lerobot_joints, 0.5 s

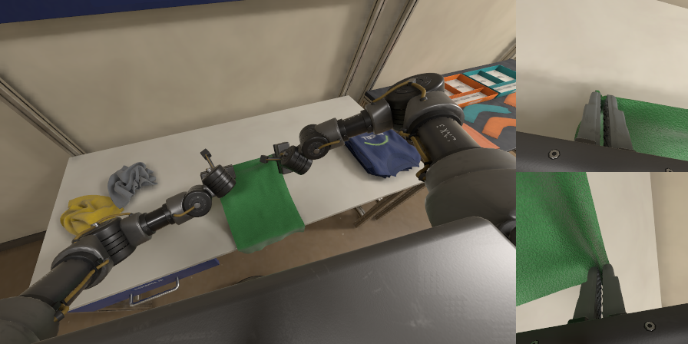R joints 84 34 -122 109 -28 -55 49, 594 -213 1007, 70 5 -71, 71 5 71, 4. L joints 43 12 -78 99 19 -89 62, 575 30 1007, 70 6 -71, 8 -100 0, 6. Torso joints 918. Base. Head -14 54. Camera 124 -18 1603, 56 -14 -81, -25 -97 0
{"right_j1.pos": 83.6, "right_j2.pos": 34.3, "right_j3.pos": -122.1, "right_j4.pos": 109.0, "right_j5.pos": -28.2, "right_j6.pos": -55.4, "right_j7.pos": 48.9, "right_grip.pos": 4, "left_j1.pos": 42.8, "left_j2.pos": 12.2, "left_j3.pos": -78.3, "left_j4.pos": 98.7, "left_j5.pos": 19.4, "left_j6.pos": -89.4, "left_j7.pos": 62.5, "left_grip.pos": 5, "t1.pos": 918.0, "forward.pos": 0.0, "left.pos": 0.0, "turn_left.pos": 0.0, "pan.pos": -14.2, "tilt.pos": 54.4}

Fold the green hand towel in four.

{"right_j1.pos": 83.7, "right_j2.pos": 34.5, "right_j3.pos": -122.0, "right_j4.pos": 109.9, "right_j5.pos": -28.8, "right_j6.pos": -56.1, "right_j7.pos": 49.5, "right_grip.pos": 0, "left_j1.pos": 43.4, "left_j2.pos": 12.5, "left_j3.pos": -79.5, "left_j4.pos": 99.6, "left_j5.pos": 19.7, "left_j6.pos": -90.2, "left_j7.pos": 63.2, "left_grip.pos": 7, "t1.pos": 918.0, "forward.pos": 55.8, "left.pos": 0.0, "turn_left.pos": 0.0, "pan.pos": -14.3, "tilt.pos": 54.4}
